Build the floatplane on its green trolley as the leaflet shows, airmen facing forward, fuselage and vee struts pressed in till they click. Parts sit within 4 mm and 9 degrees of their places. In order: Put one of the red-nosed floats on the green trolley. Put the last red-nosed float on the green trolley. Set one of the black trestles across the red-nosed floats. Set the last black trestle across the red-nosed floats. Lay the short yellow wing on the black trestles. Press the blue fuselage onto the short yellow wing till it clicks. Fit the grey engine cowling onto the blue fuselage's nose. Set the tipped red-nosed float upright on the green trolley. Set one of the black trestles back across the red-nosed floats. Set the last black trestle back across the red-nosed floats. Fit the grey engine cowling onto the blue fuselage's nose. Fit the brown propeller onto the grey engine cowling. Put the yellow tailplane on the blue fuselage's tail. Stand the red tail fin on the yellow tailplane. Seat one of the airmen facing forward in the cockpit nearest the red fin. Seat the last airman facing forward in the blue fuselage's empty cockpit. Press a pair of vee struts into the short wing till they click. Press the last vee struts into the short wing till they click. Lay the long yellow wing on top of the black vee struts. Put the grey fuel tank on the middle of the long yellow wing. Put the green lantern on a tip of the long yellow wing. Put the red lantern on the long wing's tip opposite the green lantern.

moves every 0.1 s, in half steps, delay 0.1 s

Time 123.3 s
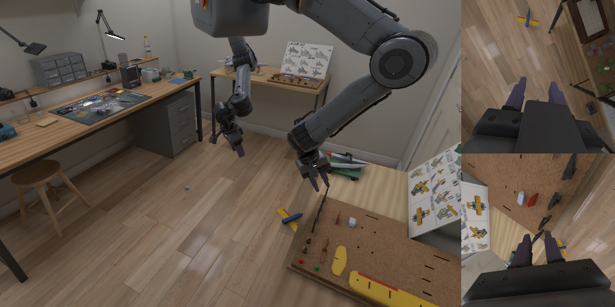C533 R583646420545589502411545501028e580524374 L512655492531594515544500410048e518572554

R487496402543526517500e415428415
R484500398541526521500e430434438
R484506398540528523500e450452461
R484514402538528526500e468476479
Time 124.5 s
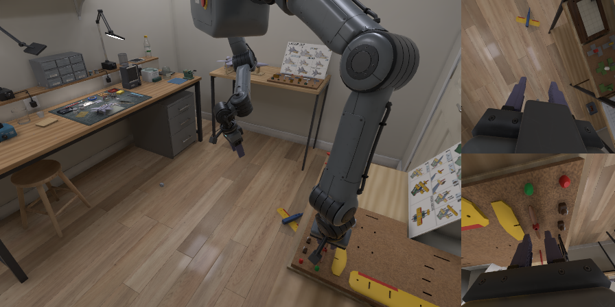C533 R576664379523589539414500550028e564527365 L512655492531594516545500410048e518573554

hold
hold
hold
R500514500
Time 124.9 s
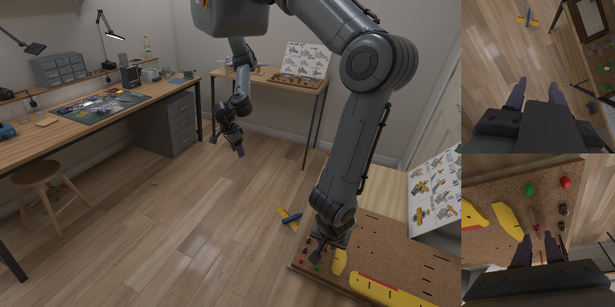C533 R576664379523589539414500550028e564527365 L513655492531594516545500410048e518573554

R502526501
R501524503501500503500
R500516500
hold
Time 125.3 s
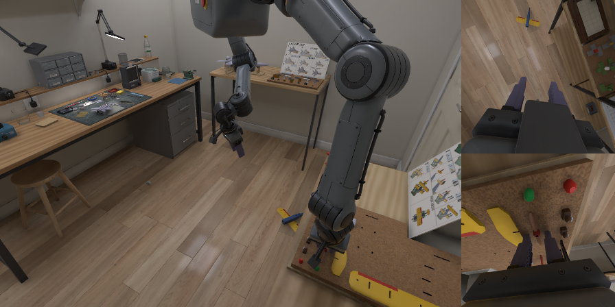C533 R577668380522589539414499550028e564532368 L513655492531594516545500410048e518573554

R500502500
R502500501500500500472
hold
hold
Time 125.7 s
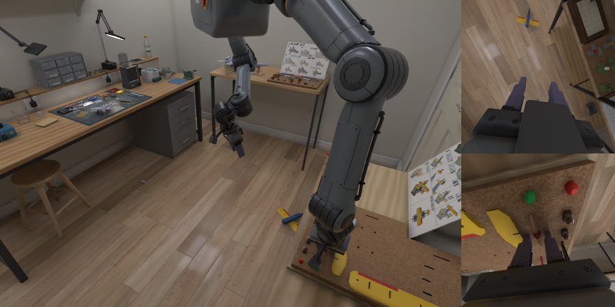C533 R577669380522589539414499550028e564532368 L513655492531594516545500410048e518573554

hold
hold
hold
hold
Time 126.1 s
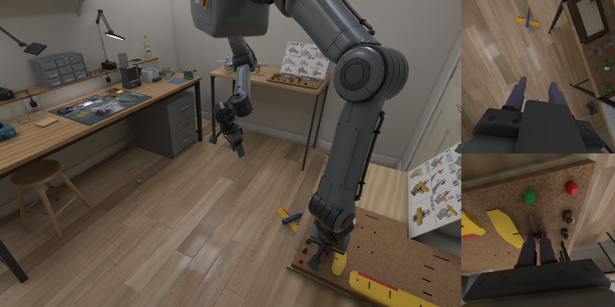C533 R577669380522589539414499550013e564532368 L513655492531594516545500410048e518573554

hold
hold
hold
hold
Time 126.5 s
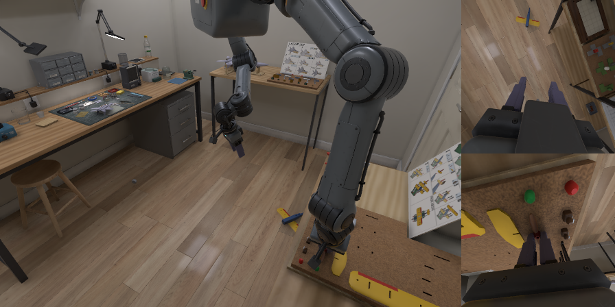C533 R577669380522589539414499550013e564532368 L513655492531594516545500410048e518573554

hold
hold
R500482500
R501460503499500497500
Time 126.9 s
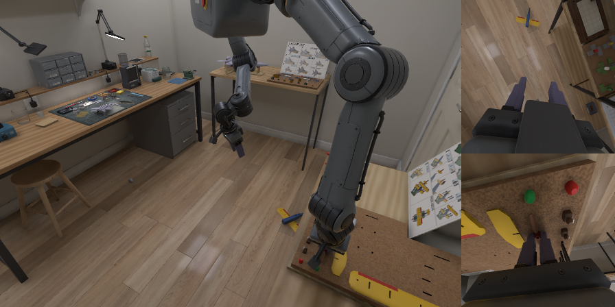C533 R577668380522589539414499550013e564532368 L513655492531594516545500410048e518573554

R504436511496496494500
R507422530492492489500
R512426556486486484500
R516438575480480478500
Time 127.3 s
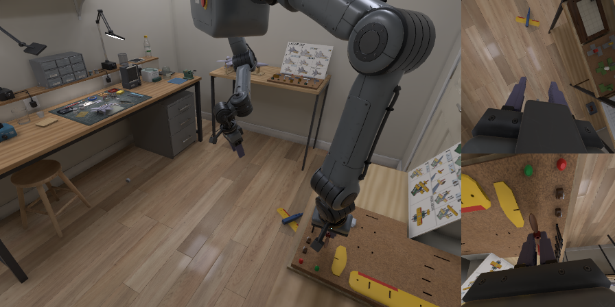C533 R578652386528590534411510545013e564514360 L513655492531594515545500410048e518573554

R519456590477476475500
R521470596473474473500
R524482599469474473500e522528518
R522488598465476476500e530546529
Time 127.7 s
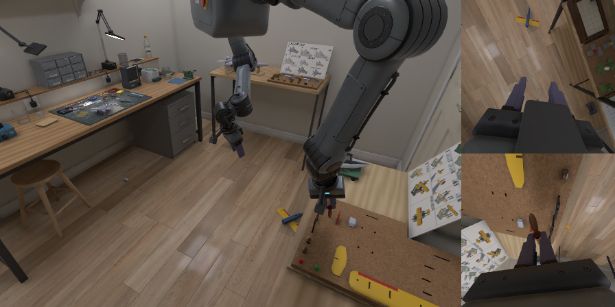C533 R582645404538589524409532525013e564511360 L513655492531594516545500410048e518573554

R522490598464476477500e535560538
R522494598463474479500
R522498598463474479500
R522500598461476480500
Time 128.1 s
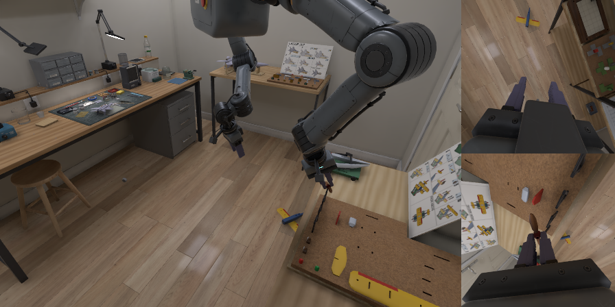C533 R587643426550586508414550496013e571524368 L513655492531594516545500410048e518573554

R520502598459478484500e543592600
R523502597458478486500e551584625
R523504597458478486500
R520508598457478487500
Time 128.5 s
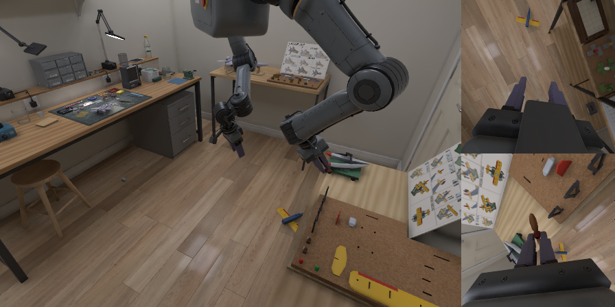C533 R593643451561579491425554461013e584547398 L513655492531594516545500410048e518573554

R522510598457478487500
R524508599456480489500
R522510598455482491500
R518512597454484493500
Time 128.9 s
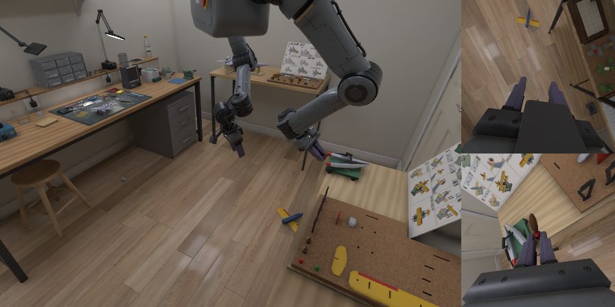C533 R597645470569569478436544437013e588554422 L513655492531594516545500410048e518573554

R518514597455484495500 L500500500
R520516598456484498500
R518516592458486499500
R518514585460488500500
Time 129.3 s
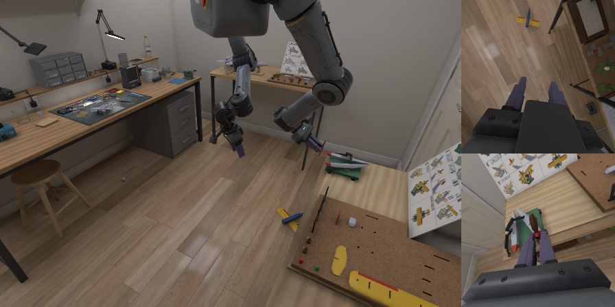C533 R602648492575556464446520418013e579562443 L513655492531594516545500410048e518573554

R517512564469492500500
R519510543478494500500
R518506518487496500500
R514502503
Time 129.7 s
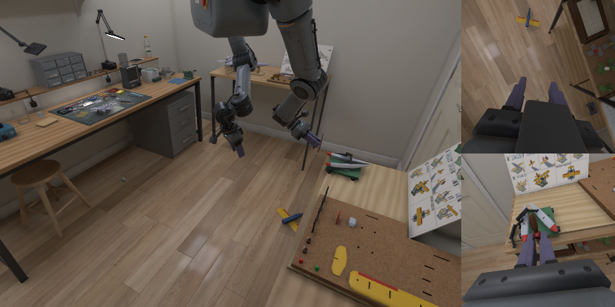C533 R605651505577547457451501413013e566566461 L513655492531594516545500410048e518573554

hold
R503500499500500500500
hold
R500500500
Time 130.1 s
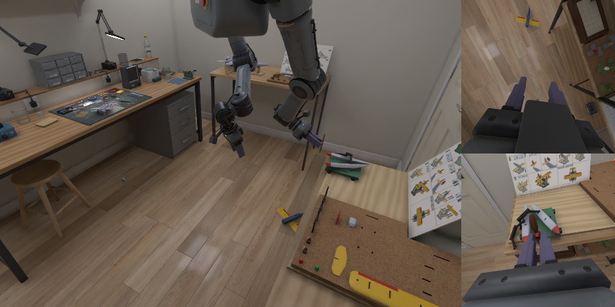C533 R607651505577547457451500413013e565566462 L513655492531594516545500410048e518573554

R502498496 L500500500500498500500
R498496486507502499500 L500502500496486500500
R494494468516504499500 L500504500490474502500
R490490441527506500500 L499504497485458504500e504496511
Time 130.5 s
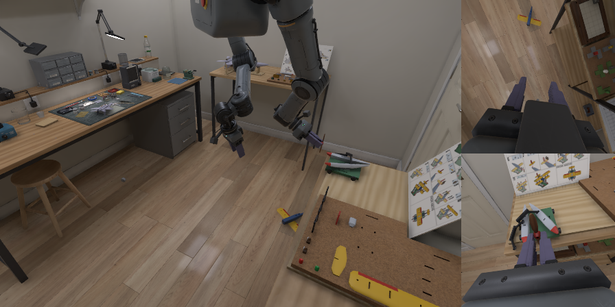C533 R606650503577549458450504413013e567566460 L512655492529594516551498414048e518573554

R486486421538508499500 L499504497482444504500
R481486405544512502500 L499506497482438504500
R476486401546516503500 L496506500483438503500
R478486397546518506500 L496504500485438504500
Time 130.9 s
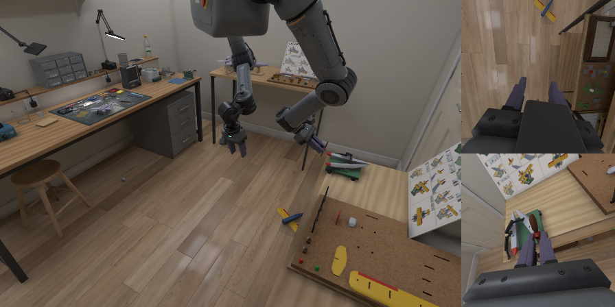C533 R602647485573560469444528422013e580561440 L512657492520597514582491444048e517573559

R478488397548518506500e530462401 L496502498487436504500
R476490396547520508500 L496502498488436505500
R474494397545520509500 L496502500490436506500
R476496396544522511500 L496500498491436504500
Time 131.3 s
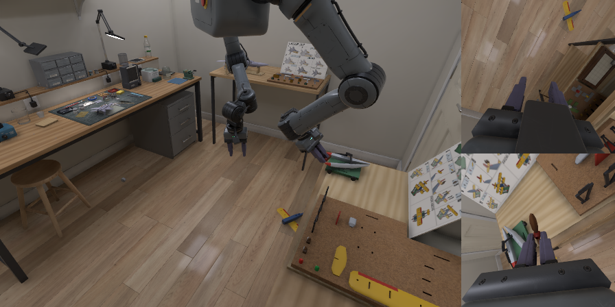C533 R596645459565575485430550449013e586551409 L511657492509599512600492497048e507575565

R476494396544522511500 L495498497493436505500e444510514
R476494396545522514500 L494498499495436506500
R477498399544522515500 L495498502497436505500
R478502397543524517500 L498496499499436506500
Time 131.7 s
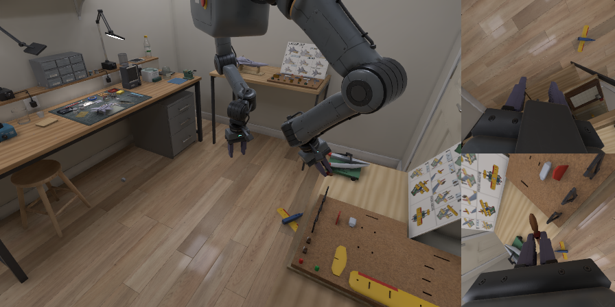C533 R592643439557582499420555477013e575542382 L510657492500600510591496540048e497576566

R475504398542526519500 L497494501501438507500
R472506396540526523500 L496496500502446505500
R474508397539526524500 L496496500502454505500
R475512398537526525500 L500496500503468504500
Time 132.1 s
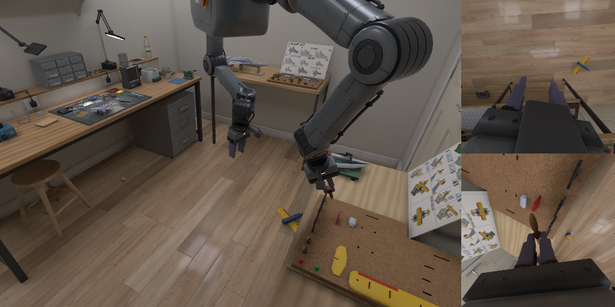C533 R586644416545588515411544510013e566522364 L510656492491599508565500576048e484577564

R473516399534526526500 L498498499502484501500
R474522402533528528500 L500500500500494500500
R476534405530526529500
R480552416525522526500
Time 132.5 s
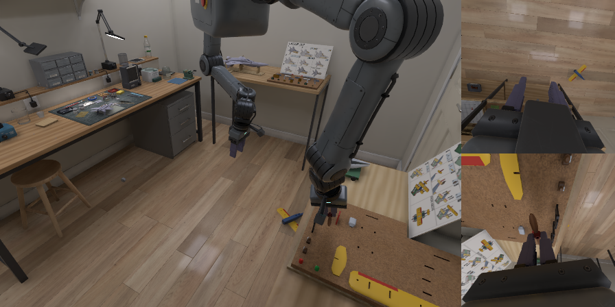C533 R580650391530590532410516540013e562512359 L509655492488599507555500583048e480577563

R482566433520520522500e508564524
R488568458512514515500
R497560480505506507500
R497542492
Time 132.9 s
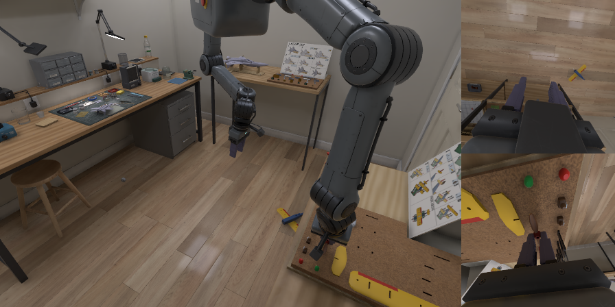C533 R577664380523589540413500550013e562527365 L510655492488599507555500583048e481577563

R499522497
R501510498500500500500
hold
hold
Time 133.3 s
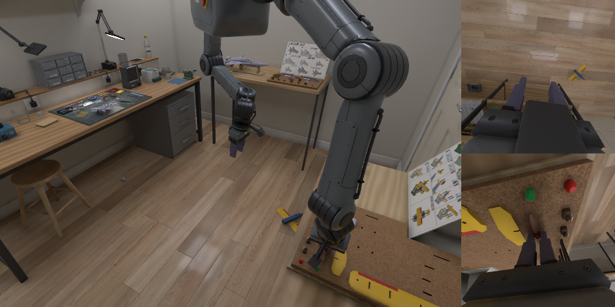C533 R577667380523589540413500550013e562530366 L509655492488599507555500583048e481577563

hold
R500504500 L500500500501488498500
R500510500 L500500500504472496500
L500500500505458494500
L503500499505446491500
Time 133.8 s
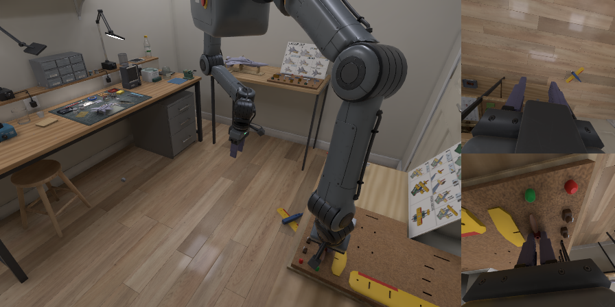C533 R577668380523589540413500550013e562532367 L509655492489599508546498589048e480577563

L503500499505440489500
R500500500500500500515 L502500501505438491500
L502500501503438490500
L500500500503440490500
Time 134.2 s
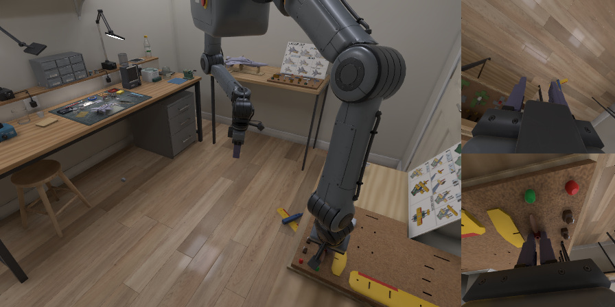C533 R577668380523589540413500550013e561532367 L510656492493599507497493600048e481576567

L502500501503440490500
L502500501503440490500
L503500499503438490500
L501500498500438491500
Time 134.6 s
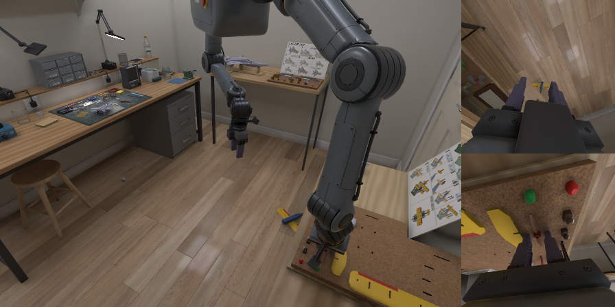C533 R577669380523589540413500550028e561532367 L510655492497600507457492590048e482576569

L501500498500440491500
L500500500500442491500
L502500501500448491500
L502500501499458493500
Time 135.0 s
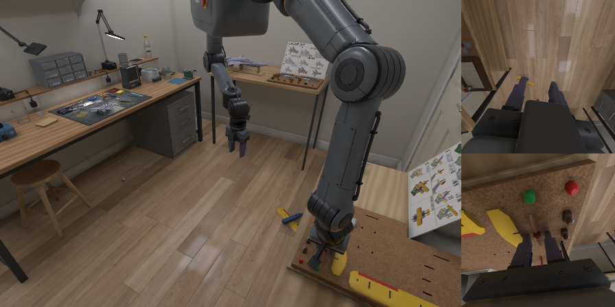C533 R577669380523589540413500550028e561532367 L510656491501600507420496560048e483576571

L500500500500474496500
L500500500499486497500
hold
hold
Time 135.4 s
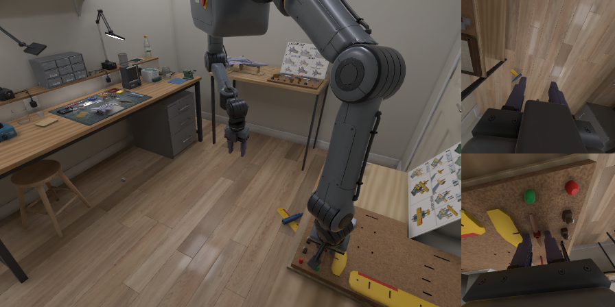C533 R577668380523589540413500550028e561532367 L511656491503600506409500541048e484575571

hold
hold
hold
Le507502504
Le514502507
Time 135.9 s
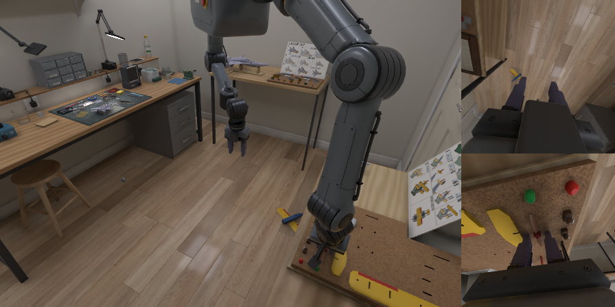C533 R577669380523589540413500550028e561532367 L510656491503600506408500540048e484575571

Le516500504
Le515498501
Le519500498
Le520502497
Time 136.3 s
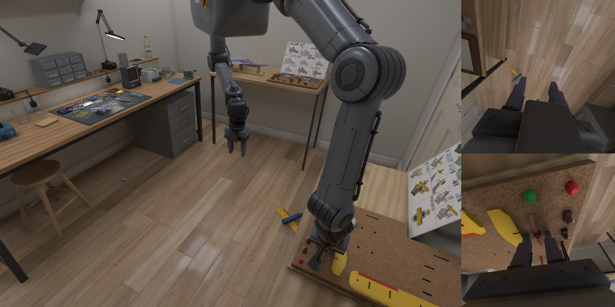C533 R577668380523589540413500550028e562532367 L511656492503600507408500540048e488575572

Le520502492
Le521500490
Le524500488
Le527500487
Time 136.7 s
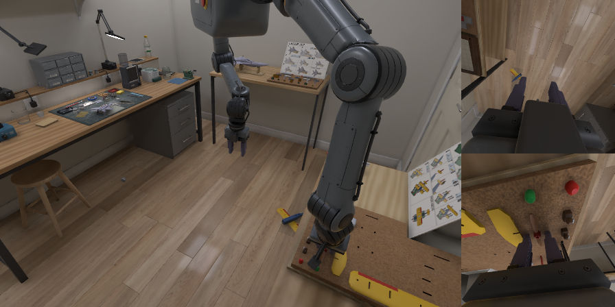C533 R577668380523589540413500550028e562532367 L511656492503600506408501540048e495576571

Le530500484
L498500499e535498484
Le540496482
R500498500 L500498500499498502474e542496483
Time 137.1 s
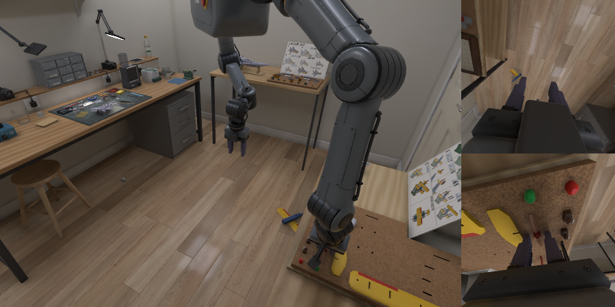C533 R577668380523589540413500550028e562532367 L510655491503600506409501540048e501575569

R496484494 L506488505497494501500e521496499
R494468490 L510476512496488500500e491498518
R496448507 L512458517489476499500
R503430533 L520442528486466497500
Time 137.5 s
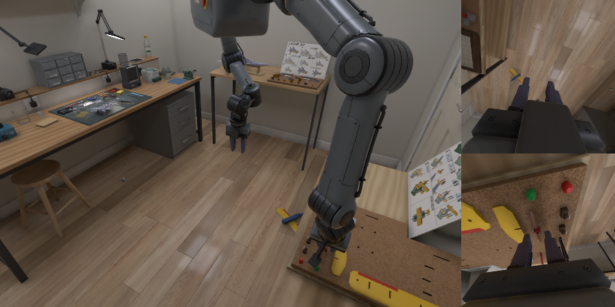C533 R576663379523589540413500550028e562528365 L512651493503600503406502534028e505574569

R511422553 L532430539481458497500
R515422564500500500500 L536424543478452500500
R512432560 L538428548476448503500
R511446546 L536438549475446505500e443476554
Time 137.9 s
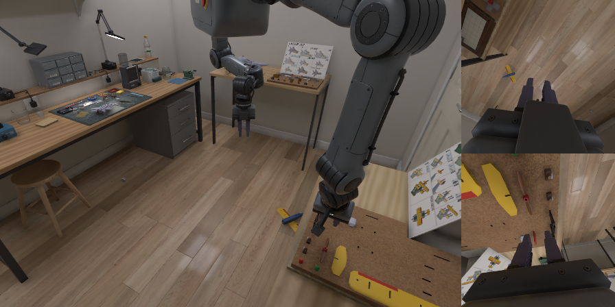C533 R579646391523589539414501550028e562510359 L519636501505599489400505500022e491573581

R507466530 L538450548475446505500e464468567
R504482518 L541460548474446507500e465464565
R501492507 L539472547472446511500
L539484547472448511500
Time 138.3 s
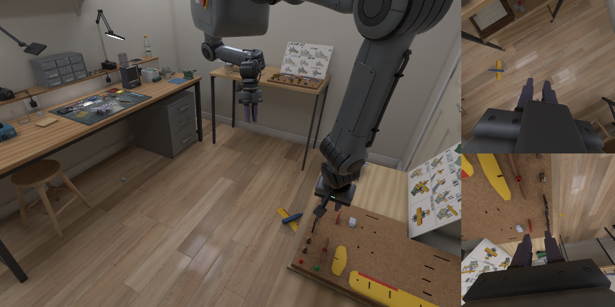C533 R580640396523589539413500550028e560503357 L527625512507596472409495459022e481566594

L539496547471450512500
L534504544473454513500
L529510535478464512500
L522512527484474510500
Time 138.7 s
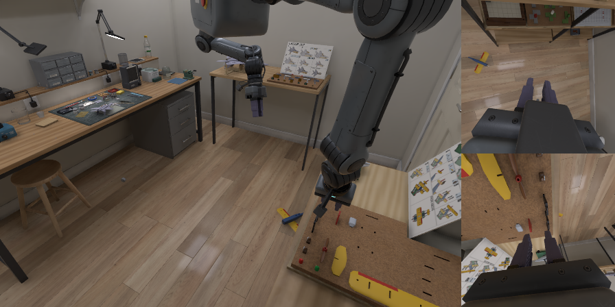C533 R580640396523589539413500550028e560503357 L535625522511589456431476432022e473558604

R500500500 L514510516489482508500
L507506508494490504500
L503504504
hold
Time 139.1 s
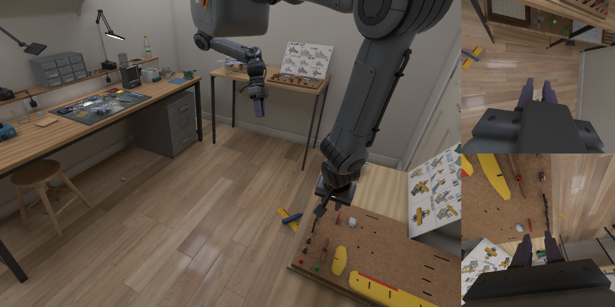C533 R580640396523589539413500550028e560503357 L538627526513586451440467427022e471556606

hold
hold
B505500497
B514501490
B525501482
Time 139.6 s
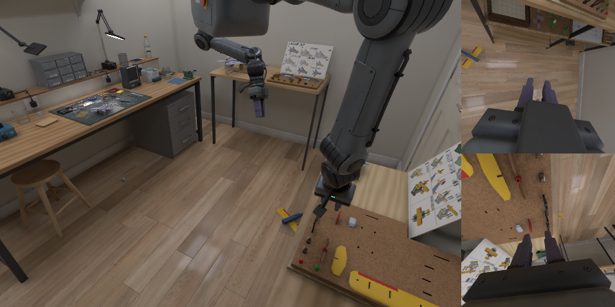C533 R580640396523589539414500551028e561503357 L539627526512586451440467427022e472556606

B535502475
B544502470
B551502464
B557502460
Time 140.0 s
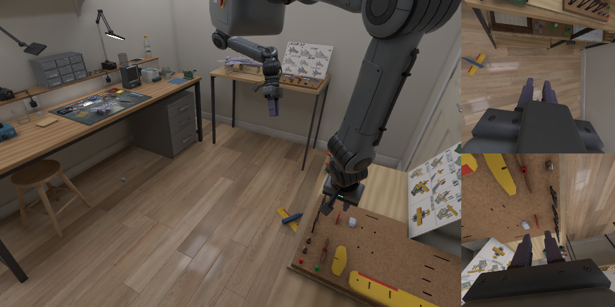C533 R588640396526589537418500558028e564503358 L558627529509586450434468432022e494556614

B562501457
B565501454
B565501454
B564502454
